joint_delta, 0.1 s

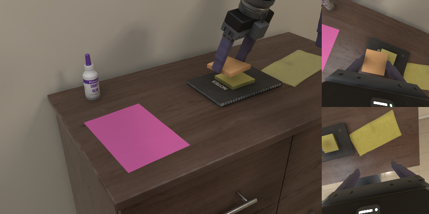R joints -7 19 -14 88 -16 72 -1, 525 -304 136, 0 0 -100, 0 -100 0, 110. L joints -63 64 -58 71 24 57 23, 630 -53 92, 33 6 -94, 16 -99 -1, 75. Torso joints 507. Camera 20 484 451, 75 -42 -52, -50 -87 -2

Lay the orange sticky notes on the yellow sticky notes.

R500500500500500501500500 L550538542399502514464490
